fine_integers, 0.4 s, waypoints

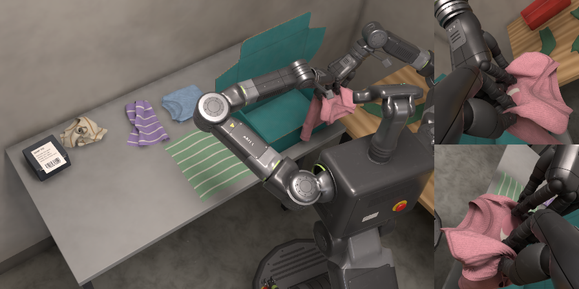R 375 -133 263, 0 -3 -100, -7 100 -3, 2, tips 15 36 124, 21 54 127, 3 53 127, -12 48 122, -28 49 109. L 357 -53 282, 4 -14 -99, -34 93 -14, 0, tips 14 -39 124, 21 -54 127, 1 -55 126, -13 -47 122, -28 -49 110. Base. Camera -569 761 1560, 54 -26 -80, -39 -92 3
37499,-13275,26330,1135,-31390,462,209,1474,3646,12418,2128,5367,12659,254,5343,12679,-1249,4750,12209,-2762,4871,10922,35725,-5263,28197,-5368,30691,-2238,10,1364,-3895,12406,2102,-5350,12653,58,-5461,12586,-1278,-4698,12167,-2769,-4926,10962,0,0,0

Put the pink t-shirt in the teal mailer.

42649,-12264,23125,1078,-31402,554,0,2187,8120,9701,1843,2421,11147,479,3680,11758,-1233,4638,12173,-2761,4866,10922,40899,-3989,25044,-5415,30657,-2207,0,2166,-8273,9622,1845,-2364,11062,478,-4043,11819,-1249,-4700,12203,-2762,-4922,10962,0,-1,1
